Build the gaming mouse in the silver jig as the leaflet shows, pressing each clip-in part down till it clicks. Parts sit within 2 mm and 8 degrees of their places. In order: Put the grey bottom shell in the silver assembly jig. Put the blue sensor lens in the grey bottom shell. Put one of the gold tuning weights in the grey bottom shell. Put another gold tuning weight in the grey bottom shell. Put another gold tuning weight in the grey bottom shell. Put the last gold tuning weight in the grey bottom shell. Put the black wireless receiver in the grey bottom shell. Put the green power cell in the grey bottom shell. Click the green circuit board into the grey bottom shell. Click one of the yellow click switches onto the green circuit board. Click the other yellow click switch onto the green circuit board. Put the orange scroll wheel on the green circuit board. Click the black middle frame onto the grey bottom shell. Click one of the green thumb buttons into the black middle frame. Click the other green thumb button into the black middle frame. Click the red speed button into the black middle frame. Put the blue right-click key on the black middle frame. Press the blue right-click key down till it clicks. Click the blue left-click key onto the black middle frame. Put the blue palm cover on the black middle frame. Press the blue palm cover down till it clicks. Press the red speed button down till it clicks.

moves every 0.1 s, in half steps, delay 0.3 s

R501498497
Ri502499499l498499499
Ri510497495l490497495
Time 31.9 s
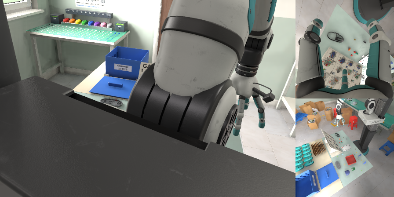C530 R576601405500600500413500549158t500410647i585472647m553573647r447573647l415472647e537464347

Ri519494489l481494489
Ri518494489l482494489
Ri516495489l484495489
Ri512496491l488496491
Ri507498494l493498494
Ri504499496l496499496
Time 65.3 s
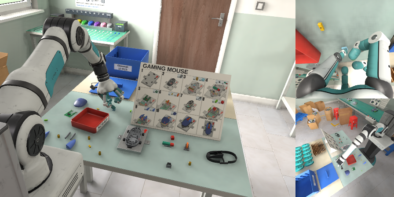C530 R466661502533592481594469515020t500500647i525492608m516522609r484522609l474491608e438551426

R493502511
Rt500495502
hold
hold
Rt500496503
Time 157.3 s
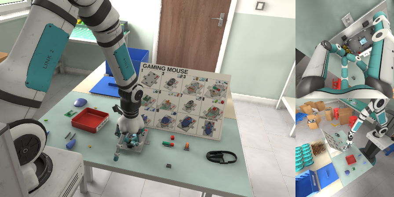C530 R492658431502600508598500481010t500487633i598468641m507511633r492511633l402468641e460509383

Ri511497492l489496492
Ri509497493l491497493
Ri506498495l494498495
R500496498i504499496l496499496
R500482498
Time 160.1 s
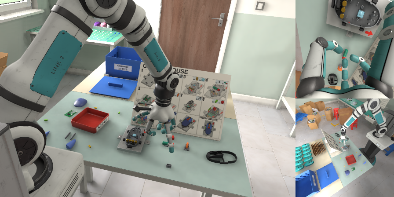C530 R523648437496600503567500575028t500478633i612464629m513518633r487518633l388464629e474516383

R514534501500478498500
R502520498
R500504498
hold
hold
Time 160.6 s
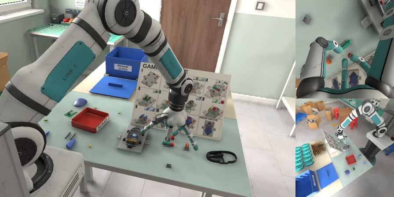C530 R534657438496600501532500595028t500478633i612464629m513518633r487518633l388464629e481524388

R498498500
hold
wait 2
R498518498
R496536498500498500500
R496536498
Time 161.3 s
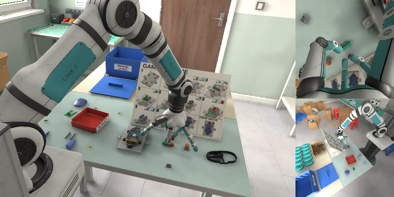C530 R534657438497600501532500595028t500478633i612464629m513518633r487518633l388464629e481524388

R498526498
R498512498
Ri501500499
Ri499500502
hold
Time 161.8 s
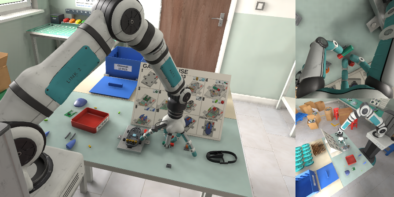C530 R534664438496600501531500595028t500478633i614463628m513518633r487518633l388464629e484528390

Ri500500501
Ri498501502
Rt500502500i499500501m499498500r501498500
Rt500505500m497496500r503495500
R496502496t500505500m497496500
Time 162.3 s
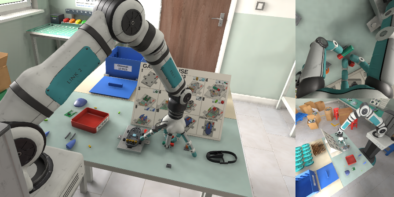C530 R534664438495600501531500595028t500478633i613463629m513518633r487518633l388464629e484528390

Rt500505500m497496500r503495500
Rt500505500m497496500r504495499
Rt500505500m497496500r504495499
Rt500500499m497496499r501499499
Rt500500499m496495500
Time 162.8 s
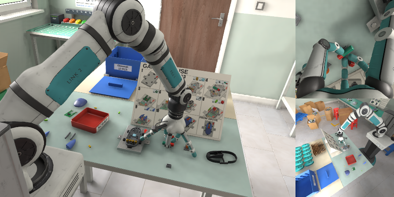C530 R534664438495600502531500595015t500484633i613463629m510513633r491512633l388464629e484528390

Rm498498500
Rt500507497i499500501m498497497r503495497l501500502
Rt500511493i496501504m496494492r506492494l503501503
Rt500514490i493502507m494491490r507489492l506502505
Ri492502507l506502505
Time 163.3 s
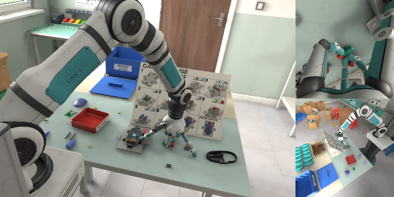C530 R534664438495600502531500595012t500484633i613463629m507510634r492511633l388464629e484528390

Rt500514489m495490491l506502505
Ri491503508l506502505
Rl506502504
Rr504489492l506502504
R498502498l506502504
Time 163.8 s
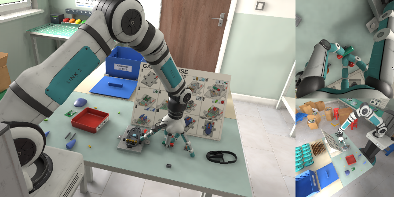C530 R533664438495600501531500595011t500485634i612464630m506510633r494511633l395466636e484528390

R498496498m496489491l506502504
R498488498
R500466498i491503507l507502504
R498446498i492502506l507502504
R484442497t500511492m499491494r502492495l507502504
R464450499i495501503l506502503
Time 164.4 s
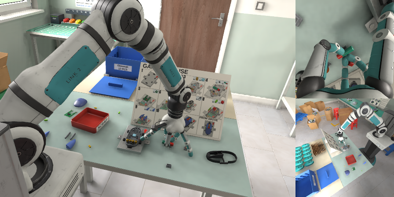C530 R533662438495600501531500595010t500485634i605466636m506510633r494511633l402468640e482526389

R432466502500498500500i498501501
R406482503500494500500l503501501
R394492504500494500500i498501501
R394498504500494500500t500511491i496501502r502491495
R406506503m499490494
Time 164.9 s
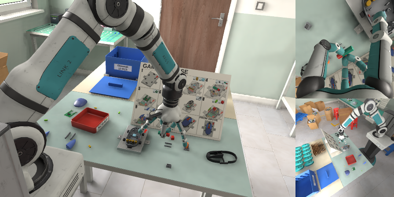C530 R522650439497600502530500595010t500485634i598468641m506510633r494511633l410471644e471515385

R424512501500496502500i496501502m500491494r501491495
R452520500i496501502
R474526498
R490518499i497501501
hold
